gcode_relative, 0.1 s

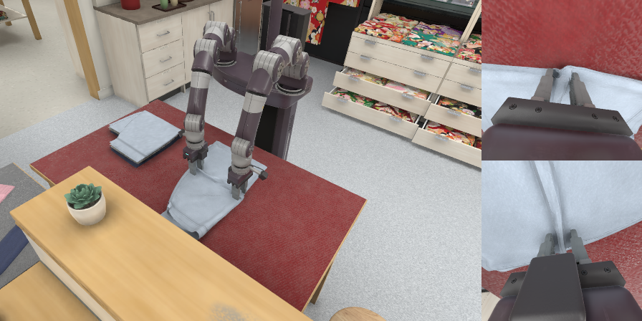R 503 57 16, 0 1 -100, 100 4 0, 34. L 493 273 16, 0 1 -100, 100 3 0, 34. Base. Camera 1186 767 907, -62 -44 -65, -62 78 5

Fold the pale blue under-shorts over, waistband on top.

T1 G91 G1 X0.0 Y0.0 Z0.0 A0.0 B0.0 C0.0 S33.4
T2 G91 G1 X-0.5 Y-0.2 Z-0.5 A0.0 B0.0 C0.0 S33.4
